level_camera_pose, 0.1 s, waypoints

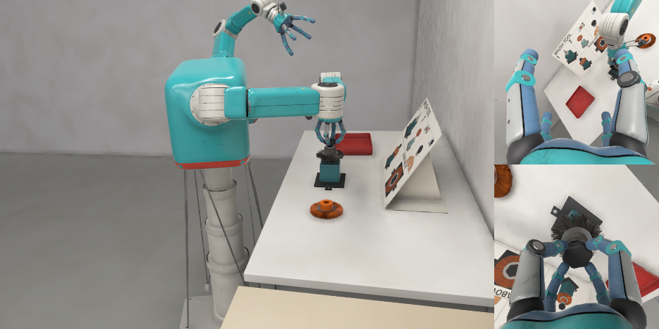R 262 543 1482, -1 100 1, 44 -1 90, 40, tips 0 -26 122, 27 0 123, 0 27 123, -26 0 122. L 194 198 1707, 67 59 -45, -49 -11 -86, 126, tips 0 73 123, 73 0 123, 0 -73 123, -73 0 123. Base. Camera 709, -3 38 92, 100 8 0
R565636620499600501544499590040t500500500i500500500m500500500r500500500 L548550677567559455451489414126t500500500i500500500m500500500r500500500 B500500500

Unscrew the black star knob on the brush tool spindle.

R565635620499600501562500579043t500498500m500502500r498500500 L548549677 B501500500
